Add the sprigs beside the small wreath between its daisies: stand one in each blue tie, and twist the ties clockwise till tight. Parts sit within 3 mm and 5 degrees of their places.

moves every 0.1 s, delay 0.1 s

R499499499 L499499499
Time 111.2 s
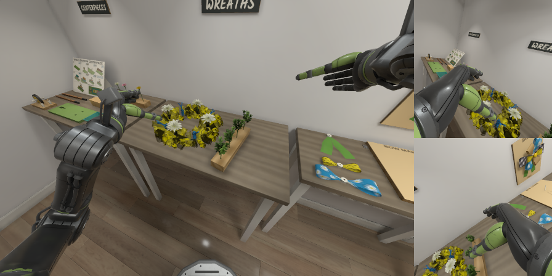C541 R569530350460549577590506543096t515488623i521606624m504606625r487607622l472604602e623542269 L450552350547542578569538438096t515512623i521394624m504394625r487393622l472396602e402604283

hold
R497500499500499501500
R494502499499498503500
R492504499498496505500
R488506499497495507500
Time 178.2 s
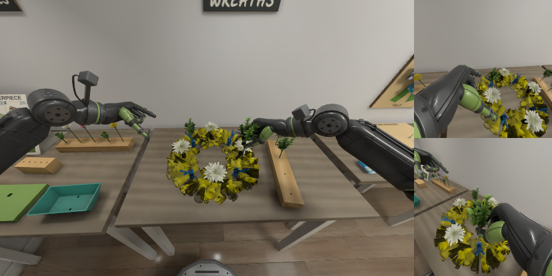C541 R528583337446583484458490590000t522541623i518556624m507543574r490540566l478539559e618572276 L449569349570571506509500400071t515512623i515395624m506457575r490460566l479461559e370565267

R446499501501484501500e464505540
R446499502502484501500e460503538
R446500502502484501500
R447504501501484501500
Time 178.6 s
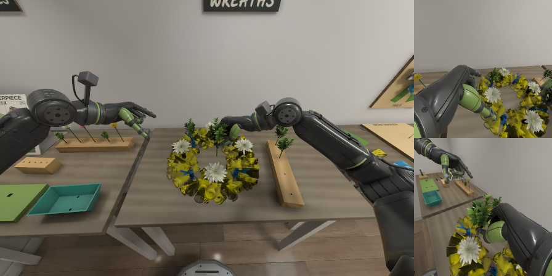C541 R504583338451582472437489577000t522541623i518556624m507543574r490540566l478539559e602575294 L449569348571571506509500400071t515512623i515395624m506457575r490460566l479461559e370565267

R451511501501484501500
R458521501502485501500
R475532501502489501500
R491538500501493500500
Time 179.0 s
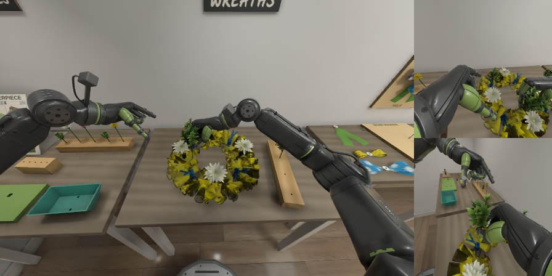C541 R482589338458582461420487559000t522541623i518556624m507543574r490540566l478539559e582579305 L449569348571571506509500400071t515512623i515395624m506457575r490460566l479461559e371565267

R500530499
R501518499500499501500
R501508499
hold
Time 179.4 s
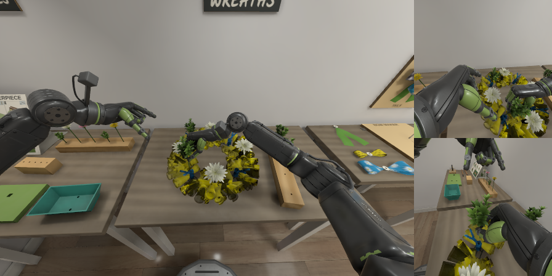C541 R480602338461582459416486553000t522541623i518556624m507543574r490540566l478539559e579586304 L449569348571571506509500400071t515512623i515395624m506457575r490460566l479461559e370565267

R501499499
hold
hold
hold
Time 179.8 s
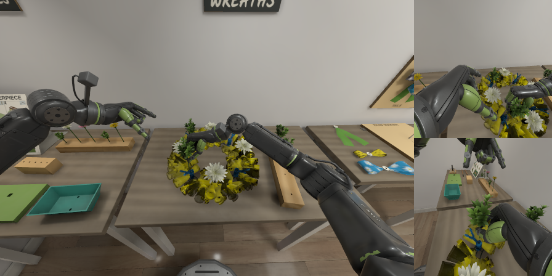C541 R480602338460582459416486553000t522541623i518556624m507543574r490540566l478539559e579586304 L449569348571571506509500400071t515512623i515395624m506457575r490460566l479461559e370565267

hold
R502499499
R503499499
hold
hold
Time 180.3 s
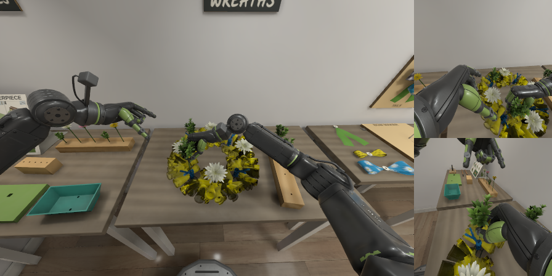C541 R480602338460582459416486553000t522541623i518556624m507543574r490540566l478539559e579586303 L449569348571571506509500400071t515512623i515395624m506457575r490460566l479461559e370565267

hold
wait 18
R502500497501500499500
R504501496501500498500
R504501496500500498500
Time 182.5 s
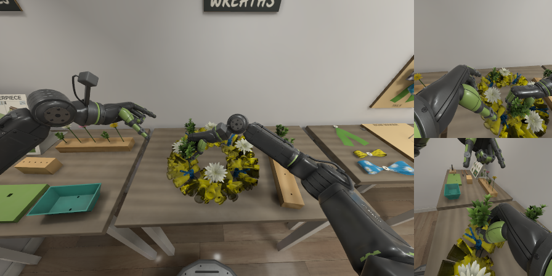C541 R480603338461583459416486553000t522541623i518556624m507543574r490540566l478539559e580586303 L449569348571571506509500400071t515512623i515395624m506457575r490460566l479461559e370565267

R503503497
R502504498
R501505499
R501505500
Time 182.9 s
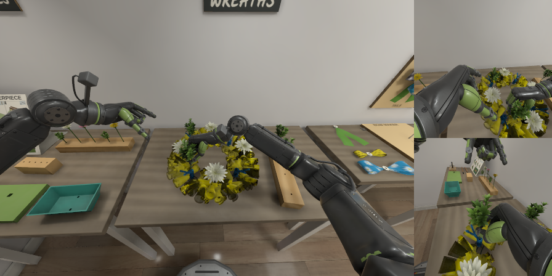C541 R481604337463583459416488553000t522541623i518556624m507543574r490540566l478539559e580587303 L449569348571571506509500400071t515512623i515395624m506457575r490460566l479461559e370565267

R501505499
R501504499
R501504499
R501505499
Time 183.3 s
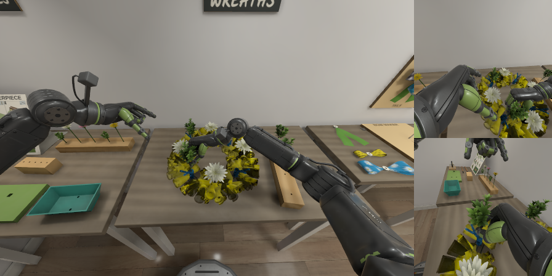C541 R481607337463583459416488553000t522541623i518556624m507543574r490540566l478539559e580588302 L449569348571571506509500400071t515512623i515395624m506457575r490460566l479461559e370565267

R501505499
R501504499
R501504499
R501504499e501500500
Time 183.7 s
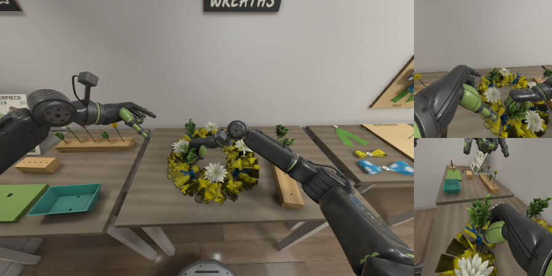C541 R481609337463583459416488553000t522541623i518556624m507543574r490540566l478539559e580589302 L449569348571571506509500400071t515512623i515395624m506457575r490460566l479461559e370565267

R501505499e501500500
R501505499
R501505499
R501504499
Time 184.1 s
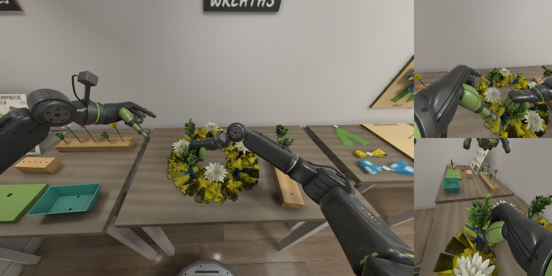C541 R481612337462583459416488553000t522541623i518556624m507543574r490540566l478539559e580589301 L449569348571571506509500400071t515512623i515395624m506457575r490460566l479461559e370565267

R501504499
R501505499
R501505499
R501504499
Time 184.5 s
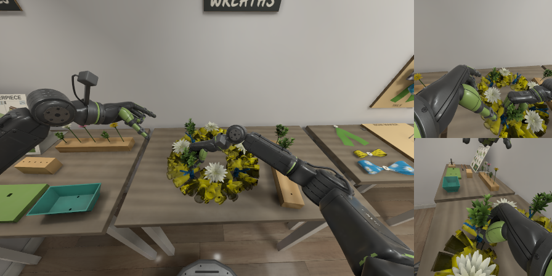C541 R481614337463583459416488553000t522541623i518556624m507543574r490540566l478539559e580591301 L449569348571571506509500400071t515512623i515395624m506457575r490460566l479461559e370565267

R501504499
R501498499
hold
Rt502502499
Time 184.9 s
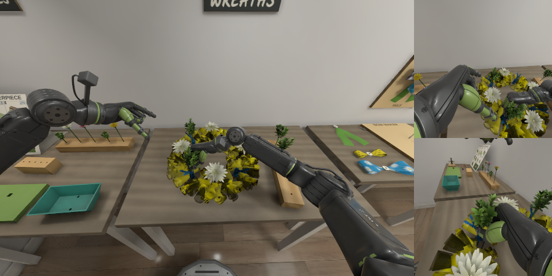C541 R481616337463583459416488553000t522543623i519554623m507543574r490540566l478539559e580591301 L449569348571571506509500400071t515512623i515395624m506457575r490460566l479461559e370565267

R501499499t503502499
hold
hold
Rt500503499i501497499
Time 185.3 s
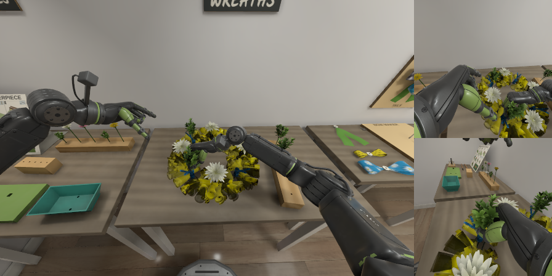C541 R481615337463583459416488553000t525544622i519553623m507543574r490540566l478539559e580591301 L449569348571571506509500400071t515512623i515395624m506457575r490460566l479461559e370565267

Rt499503499
Rt498503499
Ri500497499
hold
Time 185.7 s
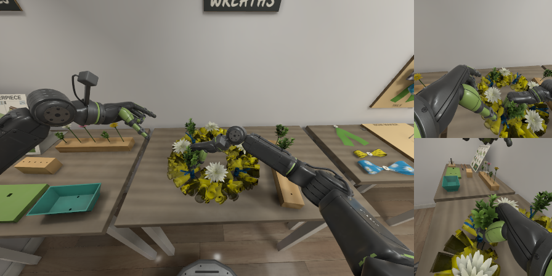C541 R481615337463583459416488553000t525544622i519554623m507543574r490540566l478539559e580591301 L449569348571571506509500400071t515512623i515395624m506457575r490460566l479461559e370565267

hold
hold
hold
hold
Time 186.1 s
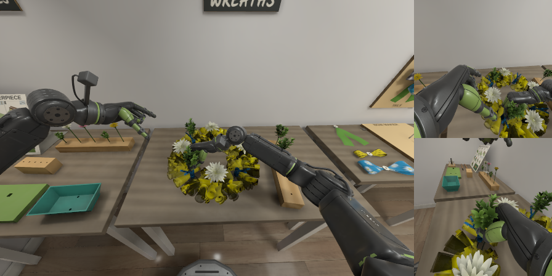C541 R481615337463583459416488553000t525544622i519554623m507543574r490540566l478539559e580591301 L449569348571571506509500400071t515512623i515395624m506457575r490460566l479461559e370565267

hold
hold
hold
hold
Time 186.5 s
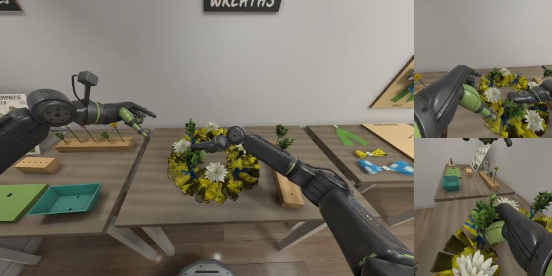C541 R481615337463583459416488553000t525544622i519554623m507543574r490540566l478539559e580591301 L449569348571571506509500400071t515512623i515395624m506457575r490460566l479461559e370565267

hold
hold
hold
hold
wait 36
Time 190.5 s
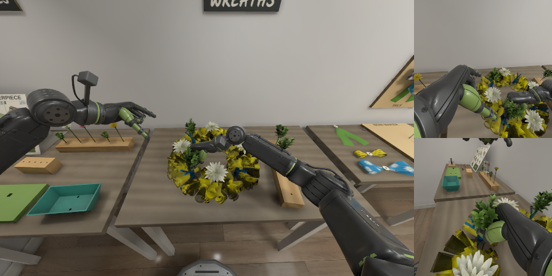C541 R481615337463583459416488553000t525544622i519554623m507543574r490540566l478539559e580591301 L449569348571571506509500400071t515512623i515395624m506457575r490460566l479461559e370565267

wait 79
Rt493492502i498505502
Rt490478502i496518502
Ri497517502
R501498499t496486501i498512501
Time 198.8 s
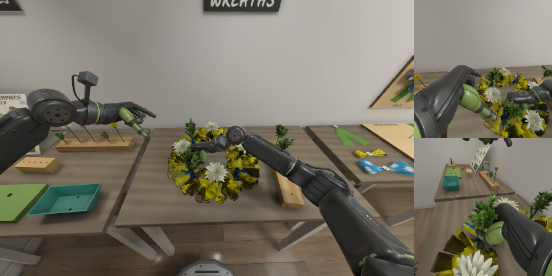C541 R481615337462583459416488553007t517531624i517564625m507543574r490540566l478539559e580591301 L449569348571571506509500400071t515512623i515395624m506457575r490460566l479461559e370565267

Ri499504500
hold
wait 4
R502499500
R502498500
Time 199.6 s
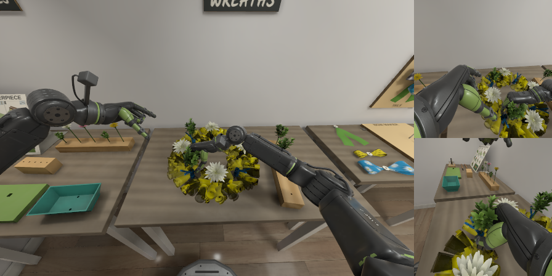C541 R481615337463583459416488553020t515522625i515571625m507543574r490540566l478539559e580591301 L449569348571571506509500400071t515512623i515395624m506457575r490460566l479461559e370565267

R503497501
R504496502
R506494504
R512485511
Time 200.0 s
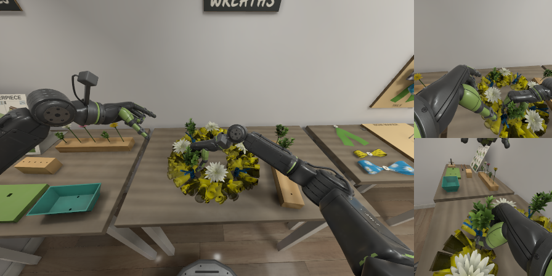C541 R482614338462583459416488553020t515522625i515571625m507543574r490540566l478539559e580590301 L449569348571571506509500400071t515512623i515395624m506457575r490460566l479461559e370565267

R519475518
R519463516500503500500
R515454510499508500500
R509447504499510501500
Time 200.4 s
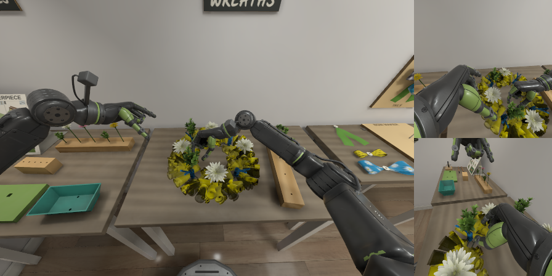C541 R489601345461583460418488556020t515522625i515571625m507543574r490540566l478539559e582585303 L449569348571571506509500400071t515512623i515395624m506457575r490460566l479461559e370565266

R506445500499511501500e511472505
R508445498499511500500
R513447498499511500500
R524454499499512501500
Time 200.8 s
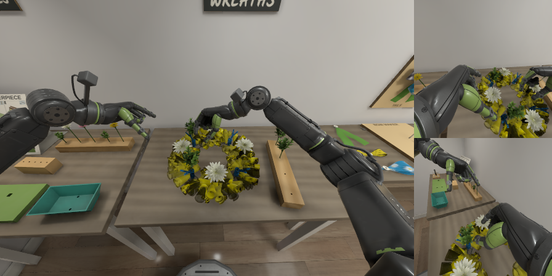C541 R492578346455583466429489569020t515522625i515571625m507543574r490540566l478539559e587573305 L449569348571571506509500400071t515512623i515395624m506457575r490460566l479461559e370565267

R536463500498512500500
R547475501498511500500
R553486501499511501500
R555495502499511501500
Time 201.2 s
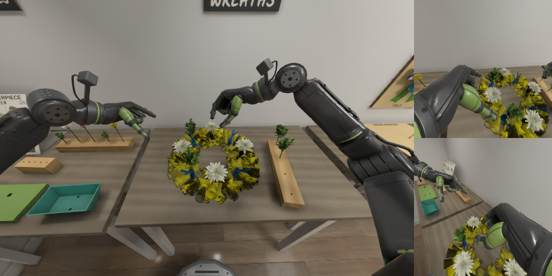C541 R509564348449582473442490581020t515522625i515571625m507543574r490540566l478539559e597565300 L449569348571571506509500400071t515512623i515395624m506457575r490460566l479461559e370565267

R555498502499511500500e532497471
R555499502499511500500
R554500502498512500500
R554500502498512500500
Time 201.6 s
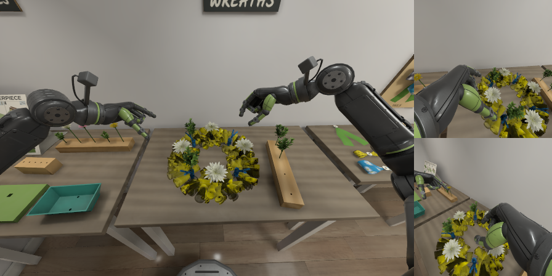C541 R532564349444581482458491590020t515522625i515571625m507543574r490540566l478539559e612565287 L449569348571571506509500400071t515512623i515395624m506457575r490460566l479461559e370565267

R554499502499511500500
R555499502499511500500
R555499502499511500500
R554499502499511500500
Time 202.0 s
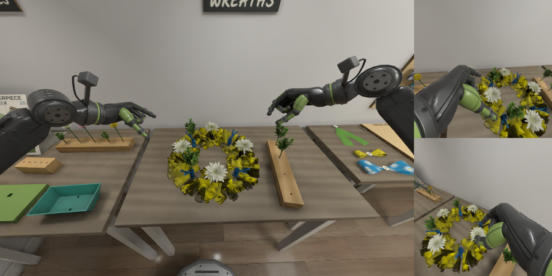C541 R556564351441580490474493596020t515522625i515571625m507543574r490540566l478539559e621564275 L449569348571571506509500400071t515512623i515395624m506457575r490460566l479461559e370565267

R553500502498512500500
R553501502498512500500
R553504502499511500500e509492478
R548515502499511500500e508494478
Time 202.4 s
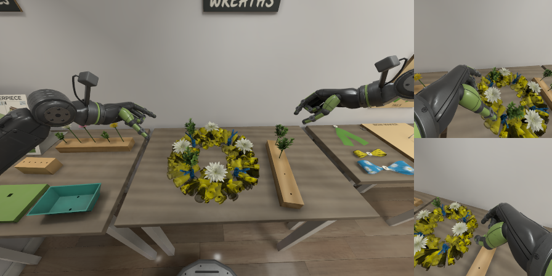C541 R580564353440580499492496600020t515522625i515571625m507543574r490540566l478539559e626562264 L449569349571571506509500400071t515512623i515395624m506457575r490460566l479461559e370565267

R542527501499512500500
R530539501499512500500
R518546500499512500500
R509551499499512499500
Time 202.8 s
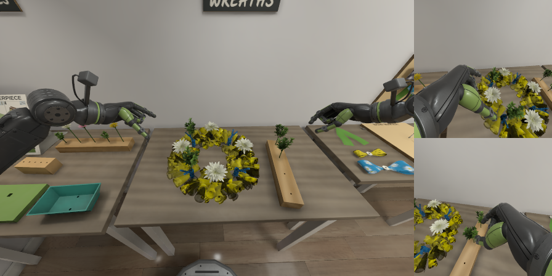C541 R596578355440580508510497599020t515522625i515571625m507543574r490540566l478539559e629560254 L448569349570571506509500400071t515512623i515395624m506457575r490460566l479461559e370565267

R504552499499512499500
R501553499499512500500
R499552499499511500500
R494548501499509500500
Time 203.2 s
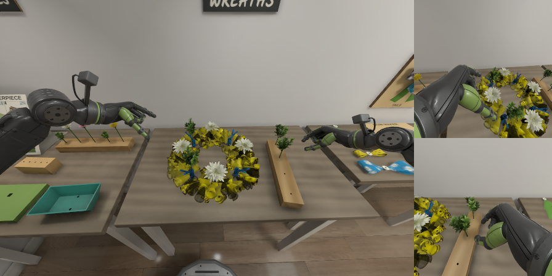C541 R598602355443580517527499596020t515522625i515571625m507543574r490540566l478539559e630560247 L449569349570571506509500400071t515512623i515395624m506457575r490460566l479461559e370565267

R487542504500506500500
R487530505500503500500
R489517503
R494507501
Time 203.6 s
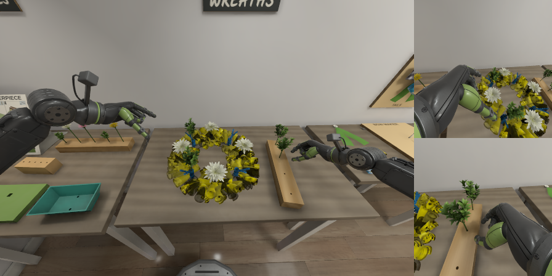C541 R594618357444580521534500594020t515522625i515571625m507543574r490540566l478539559e629565250 L449569349570571506509500400071t515512623i515395624m506457575r490460566l479461559e370565267

hold
hold
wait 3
R499499499
R498499499
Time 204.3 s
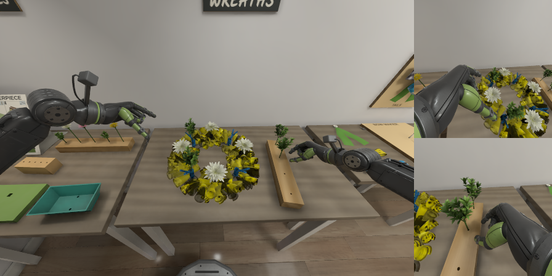C541 R593620357444581521535500594020t515522625i515571625m507543574r490540566l478539559e629566251 L448569349570571506509500400071t515512623i515395624m506457575r490460566l479461559e370565267

hold
hold
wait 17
R497498500t500503500
R487498504498500499500t500507500i500496500
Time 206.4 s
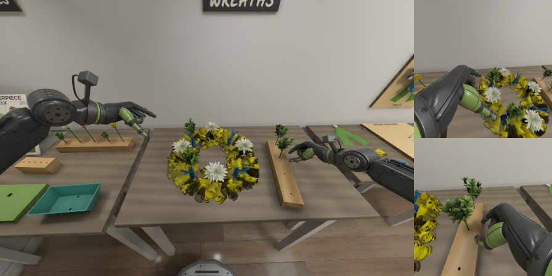C541 R593620357444581521535500594020t515522625i515571625m507543574r490540566l478539559e629566251 L449569349570571506509500400071t515512623i515395624m506457575r490460566l479461559e370565267

R477498508496500497500
R477498508496500497500t500505500i500496500
R483498505497500498500i500496500
R491498502i500496500
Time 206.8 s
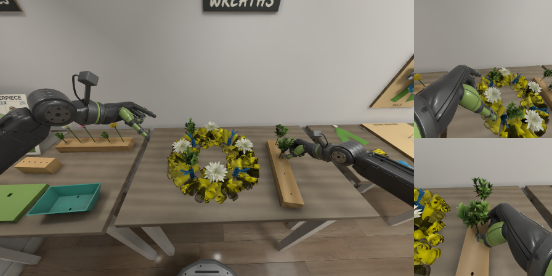C541 R585620360447583516534504594011t515529625i515568625m507543574r490540566l478539559e627570256 L449569349570571506509500400071t515512623i515395624m506457575r490460566l479461559e370565267

Rt500504499m500500499r500500499l501500500
Rt499500500m499500500r499500500
Rr499500500
Rr500500501
Rt500499500r501500500
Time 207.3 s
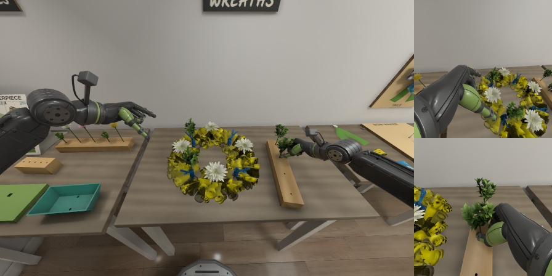C541 R583619360448584516534504594009t515530625i515564625m506543574r490540566l479539559e627571258 L448569349570571506509500400071t515512623i515395624m506457575r490460566l479461559e370565267

hold
hold
hold
hold
hold
R499499499
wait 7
Rt503503500i501498500
Rt503505499i501496499
Rt503505499i501496499
Rt503505499i501496499
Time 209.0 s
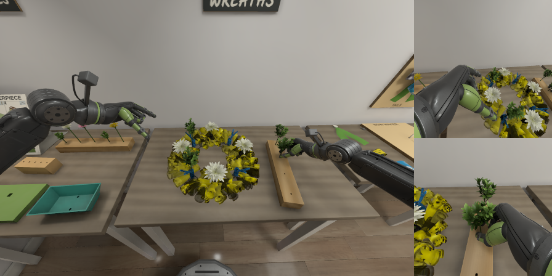C541 R583620360447584516534504594006t517532624i516563625m506543574r491540566l479539559e627571258 L449569349570571506509500400071t515512623i515395624m506457575r490460566l479461559e370565267

Ri501496499
Rt502503500i501496499
Rt502503500i501496499
Rt501504500i501496499
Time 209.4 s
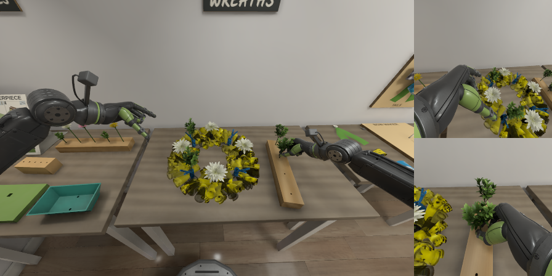C541 R583620360447584516534504594000t519537624i518558624m506543574r491540566l479539559e627571258 L449569349570571506509500400071t515512623i515395624m506457575r490460566l479461559e370565267

Rt501504499i501496499
Rt501505499i501496499
Rt501506498
hold
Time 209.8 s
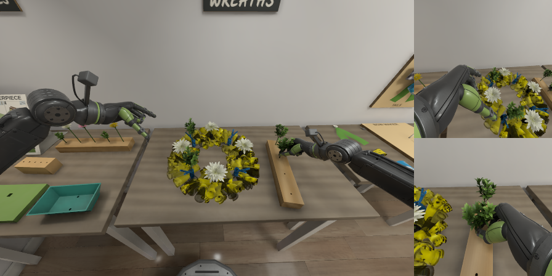C541 R583620360447584516534504594000t521539624i519555623m506543574r491540566l479539559e627571258 L449569349570571506509500400071t515512623i515395624m506457575r490460566l479461559e370565267

hold
hold
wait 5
R500498499
R500493499
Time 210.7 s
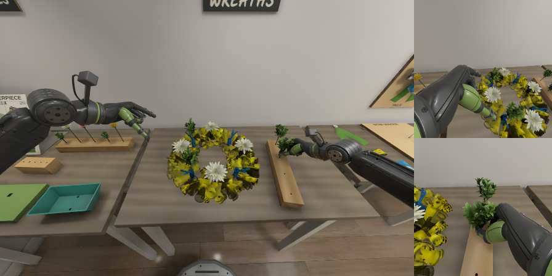C541 R583620360448584516534504594000t521541623i519555624m506543574r491540566l479539559e627571258 L449569349570571506509500400071t515512623i515395624m506457575r490460566l479461559e370565267

R499486499
R499476500
R498469501
R498471501
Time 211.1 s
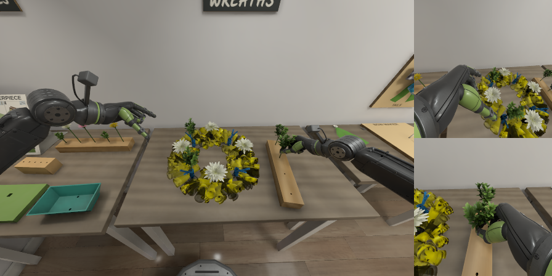C541 R583614360447584516534504594000t521541623i519555624m506543574r491540566l479539559e627569257 L449569349570571506509500400071t515512623i515395624m506457575r490460566l479461559e370565267

R499476500e500492504
R499486499
R500494499
hold
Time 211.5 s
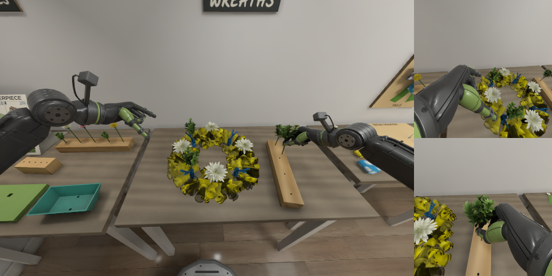C541 R583604361448584516535504594000t521541623i519555624m506543574r491540566l479539559e627567258 L449569349571571506509500400071t515512623i515395624m506457575r490460566l479461559e370565267

hold
hold
hold
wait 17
R494485501500499500500
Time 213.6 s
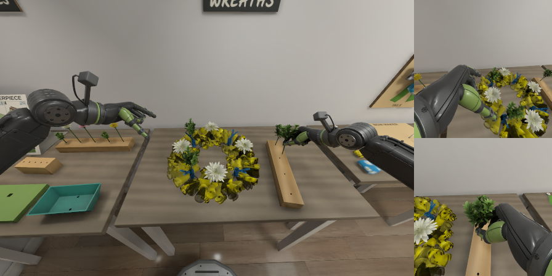C541 R583604361448584516534504594000t521541623i519555624m506543574r491540566l479539559e627567258 L449569349570571506509500400071t515512623i515395624m506457575r490460566l479461559e370565267

R487472505501496500500
R474474511502492501500
R462484516503489502500
R456492519503488502500
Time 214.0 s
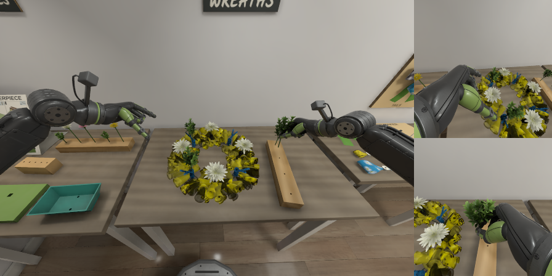C541 R574596365445583513526503596000t521541623i519555624m506543574r491540566l479539559e625567263 L449569349570571506509500400071t515512623i515395624m506457575r490460566l479461559e370565267

R455496520504487502500
R456498519504487502500
R456499519504488502500
R456498519504488502500e475506532
